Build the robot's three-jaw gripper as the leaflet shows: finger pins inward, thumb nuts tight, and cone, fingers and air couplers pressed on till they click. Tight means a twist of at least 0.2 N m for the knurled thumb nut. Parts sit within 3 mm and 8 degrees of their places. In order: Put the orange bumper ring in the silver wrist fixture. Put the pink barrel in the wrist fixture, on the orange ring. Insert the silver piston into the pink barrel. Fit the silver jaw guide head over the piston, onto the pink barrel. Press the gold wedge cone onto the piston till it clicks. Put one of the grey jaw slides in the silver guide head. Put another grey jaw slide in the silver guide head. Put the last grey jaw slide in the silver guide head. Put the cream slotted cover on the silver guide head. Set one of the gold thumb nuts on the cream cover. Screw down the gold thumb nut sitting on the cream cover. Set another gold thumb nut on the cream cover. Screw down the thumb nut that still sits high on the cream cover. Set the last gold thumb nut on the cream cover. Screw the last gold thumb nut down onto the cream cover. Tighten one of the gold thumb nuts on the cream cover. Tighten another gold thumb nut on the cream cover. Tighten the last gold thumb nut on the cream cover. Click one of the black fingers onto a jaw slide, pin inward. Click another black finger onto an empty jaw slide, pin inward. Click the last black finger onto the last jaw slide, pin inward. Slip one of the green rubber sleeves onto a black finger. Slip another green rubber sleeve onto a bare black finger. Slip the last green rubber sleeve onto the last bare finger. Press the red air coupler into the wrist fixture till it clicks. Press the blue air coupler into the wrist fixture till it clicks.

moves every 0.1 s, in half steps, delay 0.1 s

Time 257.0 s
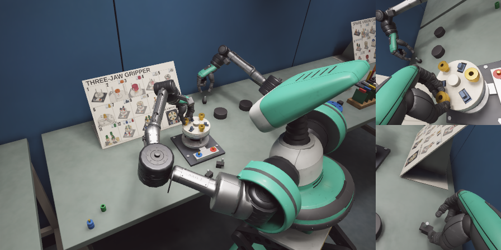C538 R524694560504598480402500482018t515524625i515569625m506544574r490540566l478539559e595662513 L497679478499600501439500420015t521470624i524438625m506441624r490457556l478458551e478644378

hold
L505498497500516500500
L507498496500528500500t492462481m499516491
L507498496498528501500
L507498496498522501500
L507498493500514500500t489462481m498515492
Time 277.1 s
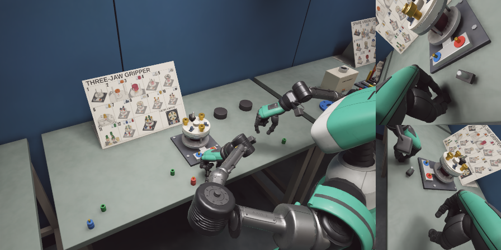C538 R579686466499600500401499517014t515527624i515568625m506543574r490540566l478539560e678666493 L522707430485598485572501431005t515469624i516441625m507457573r491460564l479461558e513642343

Lm500500497r500500497l500500498
Lm500500497l500500498
Lm500500497r499500497l500499498
hold
L500496500m500500497r500499497l500499498
L500482500
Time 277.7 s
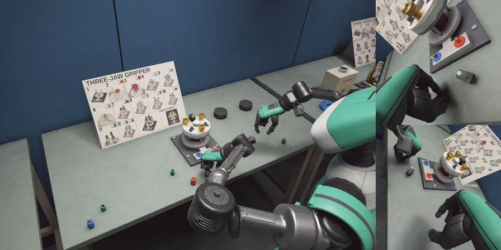C538 R579686466499600500401499517014t515527624i515568625m506543574r490540566l478539560e678666493 L522707430485598485572501431005t515468624i516441625m507456568r490460559l479460554e513642343

L501462502m500500497r500499498l500499498
L501438509501504502500
L499418520501510502500m500499497r499499499l500499499e511466498
L498408534500516500500e512462507
L498408549500524500500e513464516
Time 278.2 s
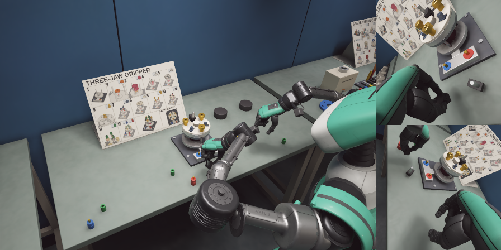C538 R579685466499600500401499517014t515527624i515568625m506543574r490540566l478539560e678666493 L522693432483598486569502427005t515468624i516441625m507456563r490458557l478458552e514638342

L498418560500530500500t503480493r500498499
L497424569500534500500
L496436572501536502500
L497448573501536502500
L497458573501536502500
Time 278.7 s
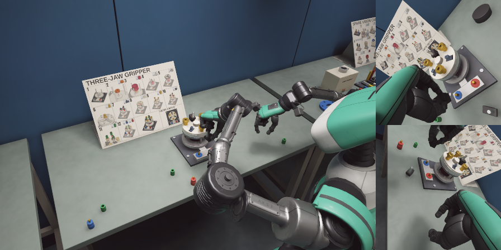C538 R579686466500600500401499517014t515527624i515568625m506543574r490540566l478539560e678666493 L521674448480597490548501412005t515468624i516441625m507455563r490457556l478458551e517632349

L495468574501536502500
L494478573503536501500
L494490573503536501500e511508547
L495508570503534501500
L496524564501532502500
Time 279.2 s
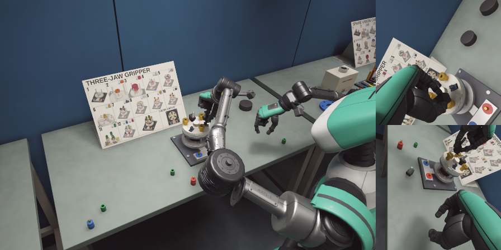C538 R579685466499600501401499517014t515527624i515568625m506543574r490540566l478539560e678666493 L520667469477597498514501401005t515468624i516441625m507455563r490457556l478458551e520633362

L497538543501522502500
L497538521503510501500
L499526506
hold
hold
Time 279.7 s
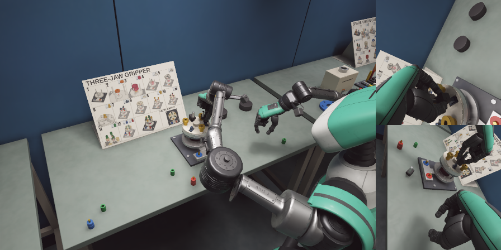C538 R579686466500600500401499517014t515527624i515568625m506543574r490540566l478539560e678665493 L519674477476597501501502400005t515468624i516441625m507455563r490457556l478458551e521638369

hold
L502504499501504502500
L501508497499506503500
L499508498
L496506500
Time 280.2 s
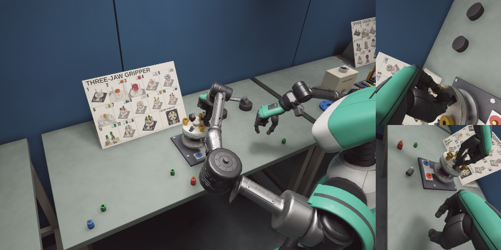C538 R579686466499600500401499517014t515527624i515568625m506543574r490540566l478539560e679665493 L519675477475597502499502400005t515468624i516441625m507455563r490457556l478458551e520639369

L497504502
L498504501
L500506500
L502506499
L502504499
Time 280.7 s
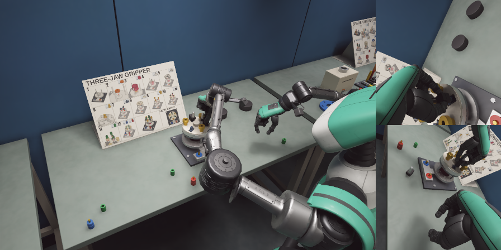C538 R579686466499600500401499517014t515527624i515568625m506543574r490540566l478539560e679665493 L519677477475597502499502400005t515468624i516441625m507455563r490457556l478458551e520640369

hold
hold
L500506500500498500500t503477492i504522491
L500512500499496498500t503474490i505525489
L500514500t503473489i505526488
L500512500
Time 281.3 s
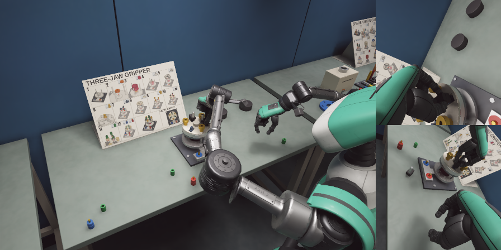C538 R579686466499600500401499517014t515527624i515568625m506543574r490540566l478539560e679665493 L519679477475597501500501400005t516468624i516441625m507455563r490457556l478458551e520640369

L500510500
L499514498
L500518500
L500522500
hold
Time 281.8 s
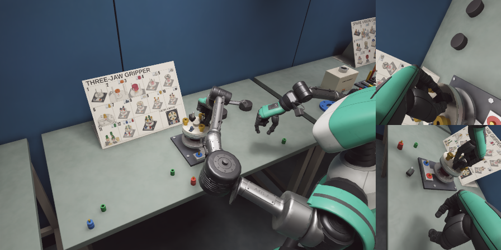C538 R580685466499600501401499517014t515527624i515568625m506543574r490540566l478539560e679665493 L519680477476597502501502400004t515467624i516441625m507455563r490457556l478458551e520641369

L497520499
hold
hold
L498512501
L498504501
L498498501t506474489
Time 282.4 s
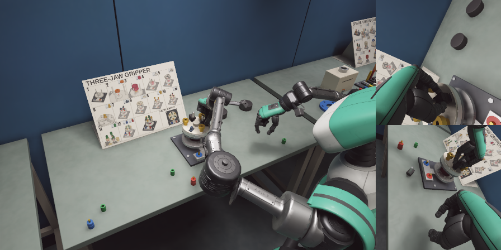C538 R580686466499600501401499517014t515527624i515568625m506543574r490540566l478539560e679665493 L519680477475597502501502400004t514467624i516441625m507455563r490457556l478458551e520641369

L498494501
L500494500
L500494500
Le503488501
hold
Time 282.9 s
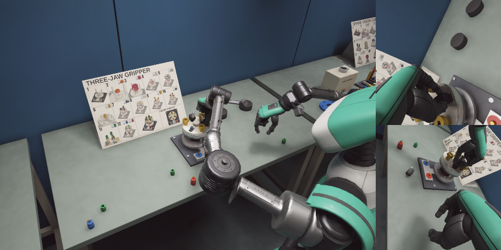C538 R579686466499600500401499517014t515527624i515568625m506543574r490540566l478539560e678665493 L519679477476597501501501400004t516468624i516441625m507455563r490457556l478458551e520641369

hold
L502498499t502479493i503520492
L502500499t501493498i501507498
L500502500t500501500i500499500
Li500499500
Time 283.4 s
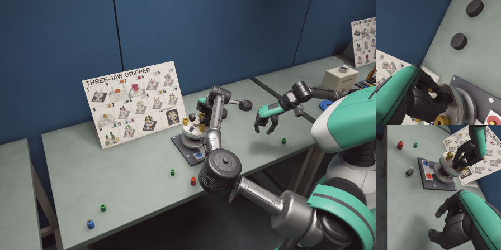C538 R579685466499600500401499517014t515527624i515568625m506543574r490540566l478539560e678666493 L519679477476597501500501400005t516468624i516441625m507455563r490457556l478458551e520640369

L500498500t500501500i500498500
L500494500t501501500i500498500
L500478500t501505500i500494500m500500502r500501501l500501501
L502458499t500505500r500500503l500500503
L501436494500498500500t499502500m500501507r500501504l500501504
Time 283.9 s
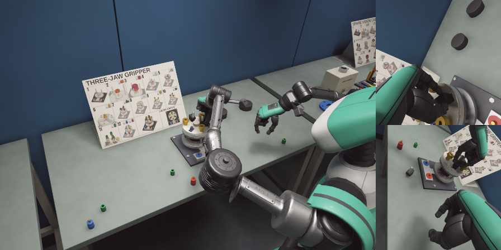C538 R579686466500600500401499517014t515527624i515568625m506543574r490540566l478539560e678666493 L519677477476597501501501400011t516472624i516437626m507455563r490457556l478458551e520639369

L496426486499494498500m499500506r500503505
L484422460501482497500m499501504r500502506l501502504
R499500498500502500500t500498500i499502500 L474428434501470494500m500500502e494462449
R488502493502512499500 L467436416500464493500i499500500m500500502r500500502l501501503e490466437
R476504485503524498500t500498500 L465446413500462493500m500500502r500500502e492470436
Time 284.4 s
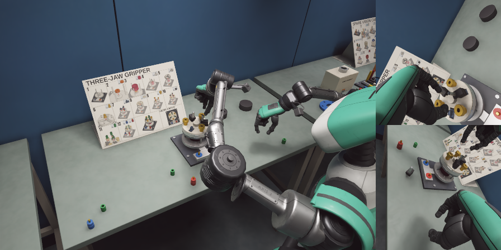C538 R579686466499600500402499517015t515526624i515568625m506543574r490540566l478539560e678666493 L516659469478598499513502401015t515474624i516433626m506456570r490460564l478461558e521632364

R456504476505540497500 L465454413502460492500m500500502
R442502469508554497500 L465458413502460492500m500500502l500500501
R434502464508562497500e336504501 L464462411502460492500m500500502
R430500462509566496500e338472488 L463462410500460493500m500500502
R428500463508568495500e347442473 L463462410502460492500
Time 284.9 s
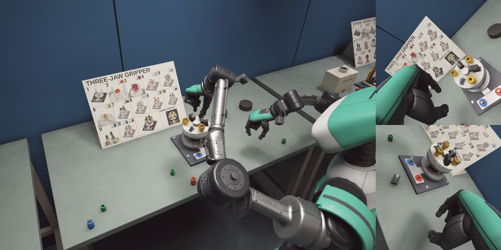C538 R568686460502600504415500553017t515524624i515569625m506543574r490540566l478539560e650669496 L508647447486599495546502411015t515474624i515432626m506457573r490460566l478461560e519627347

R428500463507566493500e361412458 L466462410503460493500
R430502462506566491500e380388447 L466466410504460495500
R430504464506568491500e392382429 L466468410504462495500
R429504467506568494500e404398414 L466468410504462495500
R432506468503566493500e412426404 L466470410504460495500
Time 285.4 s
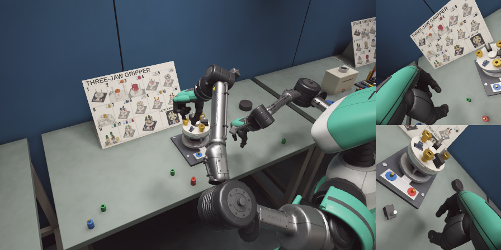C538 R550688451512599505460500592017t515524624i515569625m506543574r490540566l478539560e616647484 L499638423494600496574502433015t515474624i515432626m506457574r490460566l478461560e519626331

R434514468500564493500e419454400 L467472412504460495500
R438520471501560494500e426480400 L467472416504462495500
R453528478501544497500e446500423 L473478432502470496500
R470528486499526498500e467510452 L480482451502478499500
R488520496499512498500 L493492474500488500500
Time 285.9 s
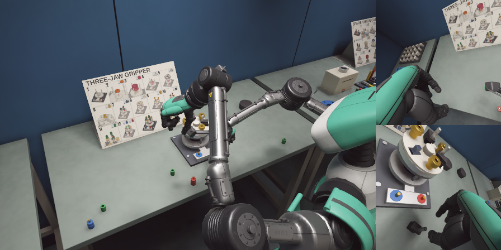C538 R535691444520598499510499599017t515524624i515569625m506543574r490540566l478539560e596636460 L491631403499600500591501459014t515474624i515432626m506457574r490460566l478461560e521627319

R497508499500504500500
hold
hold
R503514501
R504530500e500524512
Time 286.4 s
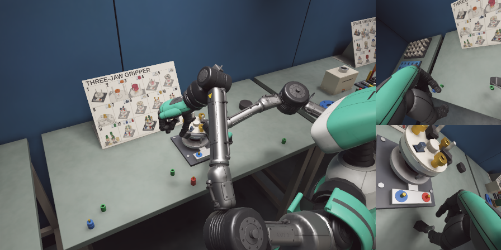C538 R532695443520598497518499598017t515524624i515569625m506543574r490540566l478539560e593638457 L490630398499600500594501466014t515474624i515432626m506457574r490460566l478461560e521627318

R503542501500498500500e499534513
R503544501e497534509
R502542499e494536506 L500500500
R500536500e497534507
R500522500e497522502
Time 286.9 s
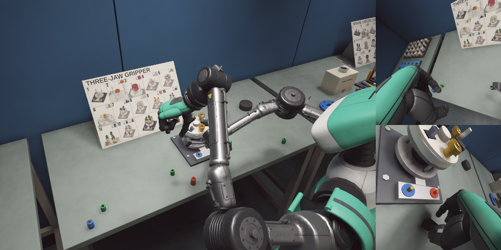C538 R533705443520598497517499598017t515524624i515569625m506543574r490540566l478539560e593645459 L489630398499600500594501465014t515474624i515432626m506457574r490460566l478461560e521627318

hold
hold
Rt500503500i500497500
Rt500505500i500495500
Rt500505500i500495500
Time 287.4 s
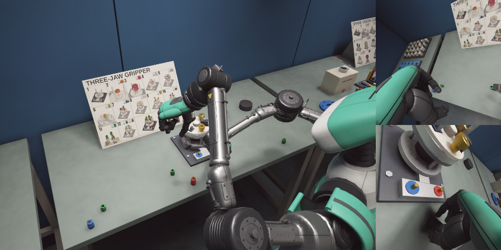C538 R533707443520598497517499598016t515525624i515569625m506543574r490540566l478539560e592648459 L490630398499600500594501465014t515474624i515432626m506457574r490460566l478461560e521627318

Rt500505500i500494500
Rt500504500i500494500
Rt500504500i501494500
Rt500501500i500498500
Rt501508498i502491497m500500499r500500499l501500499
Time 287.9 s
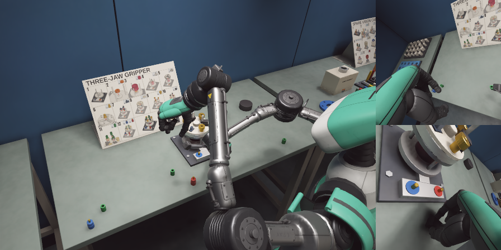C538 R533707443520598497517499598007t515531625i515562626m506543574r490540566l478539560e592648459 L489630398499600500594501465014t515474624i515432626m506457574r490460566l478461560e521627318

Rt502515495i503484494m500500497r500500497l501500497
Rt502520493i503480492
Ri503482493m500500497r500500497l501500497
Rt502521493i503481493m500500497r500500497l501500497
Rm500500497
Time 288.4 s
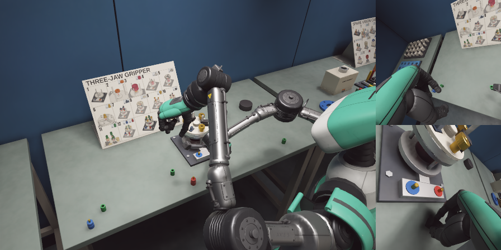C538 R533707443520598497517499598004t515532624i516560625m506543571r490540563l479539557e592648459 L489630398499600500594501465014t515474624i515432626m506457574r490460566l478461560e521627318

Rm500500497r500500497l500500498
hold
R500496500i504480492m500500497r500501497l500500498
R500480500
R500458500m500500497l500501498e505468497
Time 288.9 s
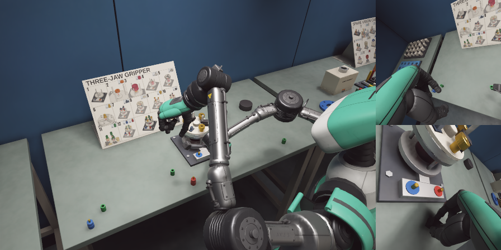C538 R533707443520598497517499598004t515533624i515560626m506544567r490540559l479539554e592648459 L489630398499600500594501465014t515474624i515432626m506457574r490460566l478461560e521627318

R499428503500496500500e509440492
R494406506500490500500t504519493m500501498r499501499l500501499e513426487
R481394515500478500500e514434489
R467396526500462500500e514444489
R456408538500448500500t505519493m500501499r500502499l500501499e516464502
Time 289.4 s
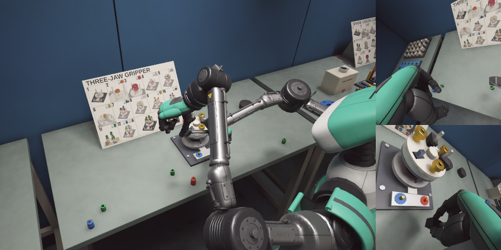C538 R532691444520598498512499599004t514533624i518560626m506544563r490541557l479540551e595635457 L489630398499600500594501465014t515474624i515432626m506457574r490460566l478461560e521627318

R450422544502438499500e516482514
R448438548502434499500e519486519
R446454549501432502500
R446468549501432502500
R446482549501432502500
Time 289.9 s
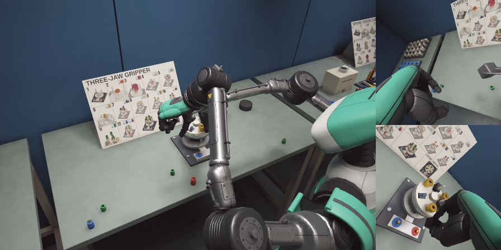C538 R518670456520598510457499590005t516533624i518560626m506545562r490543556l478541551e599628460 L489630398499600500594501465014t515474624i515432626m506457574r490460566l478461560e521627318

R447504546501434502500
R453522542501440502500
R467536531501458502500e511524528
R484540515499478503500e509516521
R493530504499492503500
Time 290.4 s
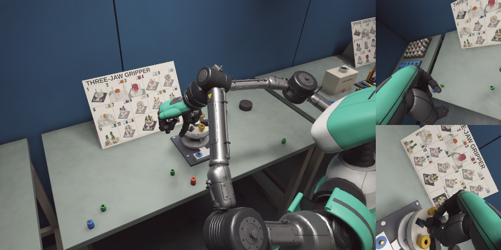C538 R506670466513597519419499558005t516533624i518560626m506545562r490543556l478541550e602633467 L489630398499600500594501465014t515474624i515432626m506457574r490460566l478461560e521627318

hold
hold
Rt505520493
hold
R502500499504504502500
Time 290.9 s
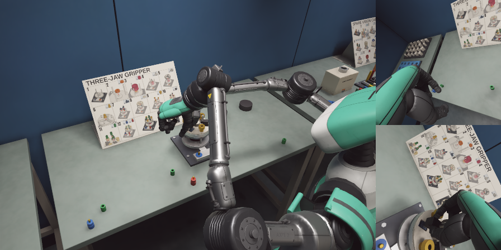C538 R504675468511597520415498553005t516533624i518560626m506545562r490543556l478541550e603634468 L489630398499600500594501465014t515474624i515432626m506457574r490460566l478461560e521627318

R503500498507508503500
R503502498507506503500
R502506499503504501500
R499506503
R500506504
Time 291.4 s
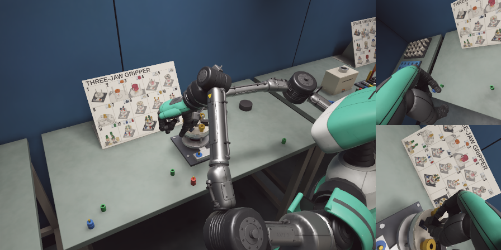C538 R505675467510597523418495556005t518533624i518560626m506545562r490543556l478541550e603634468 L489630398499600500594501465014t515474624i515432626m506457574r490460566l478461560e521627318

R500506504
hold
R500504500
R501506497
hold
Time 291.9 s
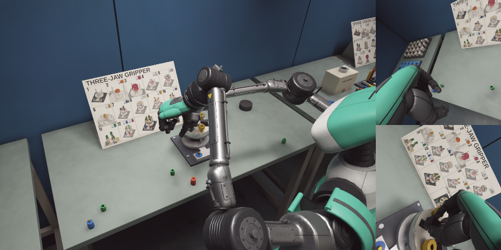C538 R505677468510597523418495557005t518533624i518560626m506545562r490543556l478541550e603634468 L489630398499600500594501465014t515474624i515432626m506457574r490460566l478461560e521627318

hold
hold
hold
hold
hold
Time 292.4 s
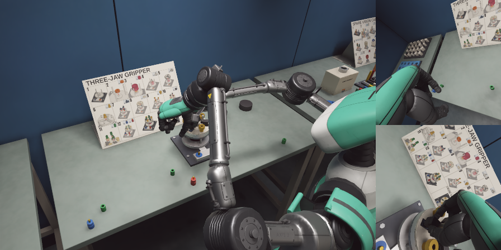C538 R505678468510597523418495557005t518533624i518560626m506545562r490543556l478541550e603635468 L489630398499600500594501465014t515474624i515432626m506457574r490460566l478461560e521627318

R500504500499498498500t502526490i502474488
R500510500496498498500t503527489i503473487
R501512502i503472487
R501510502
R501510502
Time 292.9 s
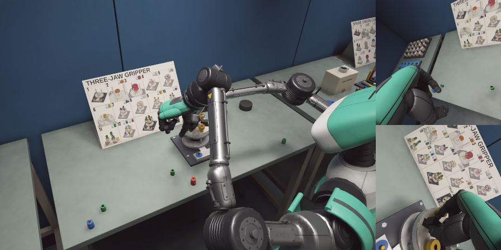C538 R505679468511597521417497556005t518533624i516560625m506545562r490543556l478541550e602636469 L489630398499600500594501465014t515474624i515432626m506457574r490460566l478461560e521627318

R500512500
R501514502
R501516502
Rt503527489i505473488 L498500501
hold
hold
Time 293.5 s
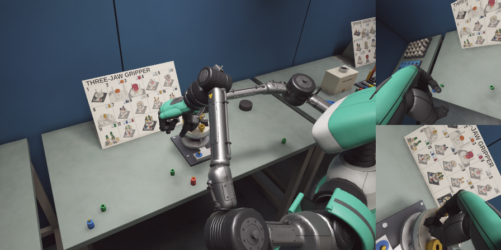C538 R505680468510597521417496556004t517534624i516560626m506545562r490543556l478541550e602636469 L490630398499600500594501465014t515474624i515432626m506457574r490460566l478461560e521627318

R501518502
R501520502
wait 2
R499522503t504533484i507465481
R500524504t504535483i508464480
Rt504536482i508463479
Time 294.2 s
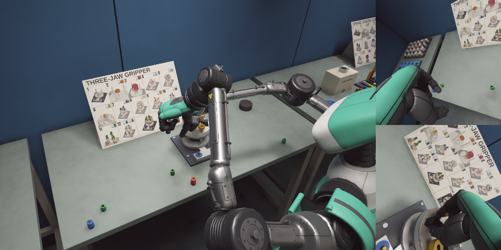C538 R505680468510597521417496556004t516534624i516560625m506545562r490543556l478541550e602636469 L490630398499600500594501465014t515474624i515432626m506457574r490460566l478461560e521627318

R500524504
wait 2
R500516504
R500506504
R500500504
R501494502
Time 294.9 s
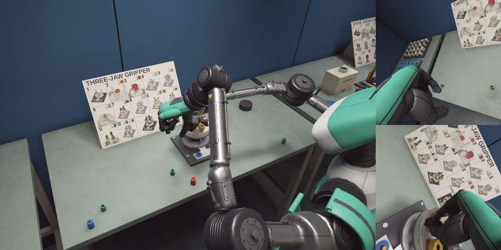C538 R505680468510597521417497556004t516534624i516560625m506545562r490543556l478541550e602637469 L489630398499600500594501466014t515474624i515432626m506457574r490460566l478461560e521627318

R501492502
hold
hold
hold
R501498502t502525490i505475489
R501502502t500506498i501494498
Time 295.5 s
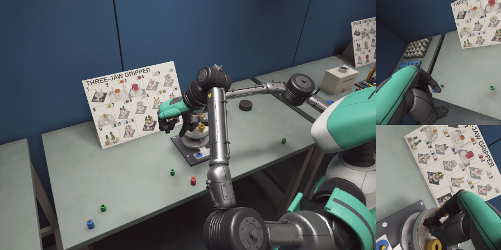C538 R505680468511597521417497556004t517534624i516560625m506545562r490543556l478541550e602636469 L489630398499600500594501465014t515474624i515432626m506457574r490460566l478461560e521627318

Rt500499500i500501500
Rt500499500i500501500
Rt500499500i500501500
R500500500t500498500i500502500
R500494500t500494500i500506500m500500502r500499502l500499501
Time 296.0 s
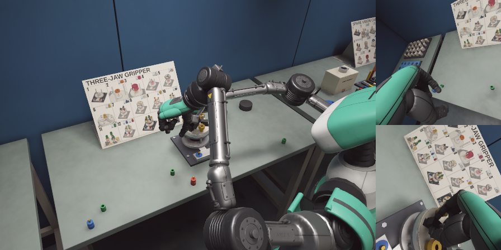C538 R505680468511597521417497556008t517531624i515562626m506545562r490543556l478541550e602636469 L489630398499600500594501465014t515474624i515432626m506457574r490460566l478461560e521627318

R502482499t499494500m500497504r500496504l500499503 L501502502t499501500i500499500
R501458497t499497500i500503500m500499505r500499505l501498506 L501516509500504500500
R503438498500498500500m500499507r500499503l500500504e504470488 L499534517500512500500t500501500
R523438502500492500500t499500500i499501500m500500506r500501504l501500502 L495560529500520500500
R545452504498484501500m500501504l500500502 L495582541502526499500
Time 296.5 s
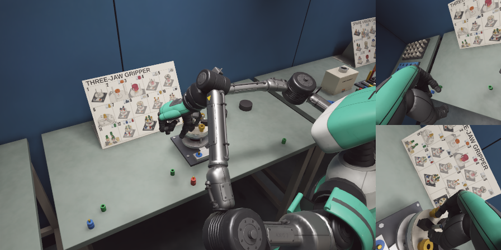C538 R505672468511597521417497556016t516525624i516568626m506543568r490541561l478540556e603633468 L489633400499600500593501462016t515475624i515431626m506457574r490460566l478461560e521628318

R574474512494474502500m500500502r500501503 L496596550502530499500e490532492
R597492514494464502500m500500502r500500502l500500502 L495598551500532500500
R610506515494462502500m500500502 L495598551500534500500
R610514512493460500500r500499501l501500501e622524571 L496598550500534500500
R609520511490460499500r500499501l501500501e623532559 L495600548503532501500
